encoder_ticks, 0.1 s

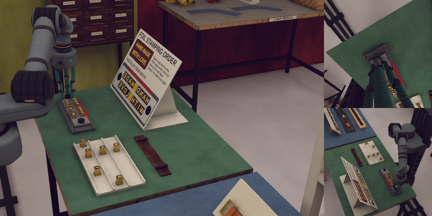R joints 0 -67 57 63 -20 71 -57, 401 441 31, 0 0 -100, 97 25 0, 33. Torso joints 737. Base. Camera 80 -1230 853, 37 80 -47, 91 -40 2
2044,1287,2695,2768,1826,2853,1402,33,737,0,0,2048

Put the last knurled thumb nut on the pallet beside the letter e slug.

2028,1305,2685,2790,1829,2837,1071,33,737,0,0,2048
